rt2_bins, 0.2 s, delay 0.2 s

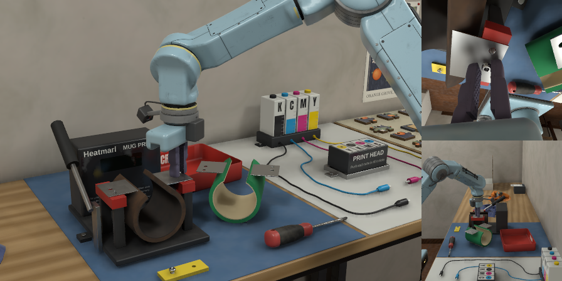R 476 321 126, 0 0 -100, 52 -85 0, 13. Camera -409 760 497, 83 -47 -31, -49 -87 0

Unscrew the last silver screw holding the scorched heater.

0 126 127 129 128 128 68 168
